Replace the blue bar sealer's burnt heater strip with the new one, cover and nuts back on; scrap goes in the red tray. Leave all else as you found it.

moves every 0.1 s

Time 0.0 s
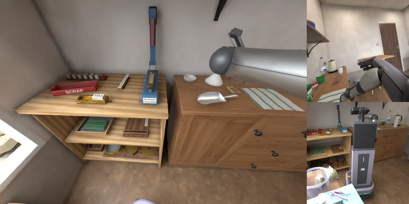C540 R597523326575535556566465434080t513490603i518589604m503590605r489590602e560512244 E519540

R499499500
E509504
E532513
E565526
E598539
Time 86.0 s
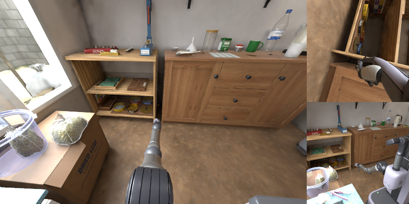C535 R517685421556567549444487582000t528566579i524592602m505534554r492531549e500626313 E414535

R500526500e500527501
R500526500e500528500
R500527500e500528500
R499527499e500528500
R499526499e500527500
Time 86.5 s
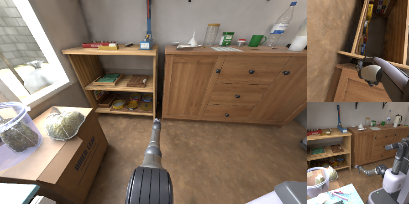C535 R517685421556567549444487582000t528566579i524592602m505534554r492531549e500626313 E414535

R500523499e501528499
R500520500e501529497
R500516500e501526497
R500512500e500518498
Re500510499
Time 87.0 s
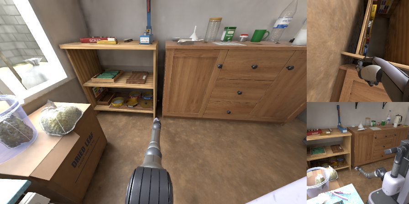C535 R517683421556567549444487582000t528566579i524592602m505534554r492531549e500628312 E414535

R500503499
hold
hold
hold
R500501499
R500507500e500506501
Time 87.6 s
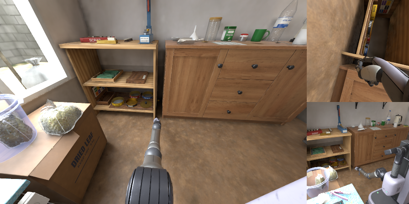C535 R517683421556567549444487582000t528566579i524592602m505534554r492531549e500628312 E414535

R500515500e500515501
R500524500e500522502
R500531500e500523504
R500532500e500524504
R500530500e500525503
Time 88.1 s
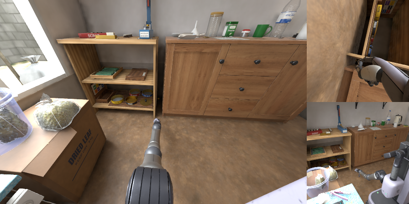C535 R517685421556567549444487582000t528566579i524592602m505534554r492531549e500626313 E414535

R500527500e500527501
R500527500e500527500
R500526500e500529499
R500521499e500532496
R500512499e500524496
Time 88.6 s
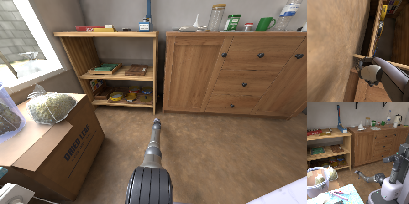C535 R517684421556567549444487582000t528566579i524592602m505534554r492531549e500627313 E414535

Re500513497
R500500500
hold
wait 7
R500499499
R500499498500501501500
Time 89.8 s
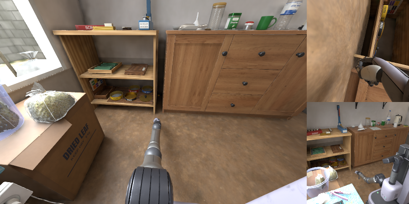C535 R517683421556567549444487582000t528566579i524592602m505534554r492531549e500628312 E414535

R500498496
R500498496
R500498497501501501500
hold
hold
